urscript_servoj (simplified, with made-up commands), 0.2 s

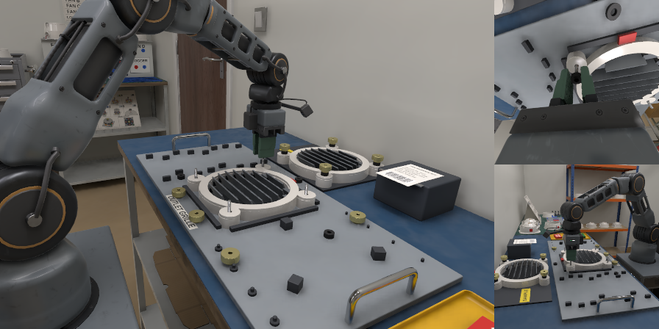R joints -21 30 85 0 65 25, 534 184 878, 0 0 -100, -6 -100 0, 17. Torso joints 361. Base. Camera 132 -475 1129, 45 82 -35, 88 -47 3
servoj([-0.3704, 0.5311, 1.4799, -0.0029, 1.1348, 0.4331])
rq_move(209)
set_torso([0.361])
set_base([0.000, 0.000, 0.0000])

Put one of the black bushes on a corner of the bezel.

servoj([-0.3704, 0.5326, 1.4808, -0.0029, 1.1324, 0.4419])
rq_move(255)
set_base([0.000, 0.000, 0.0002])
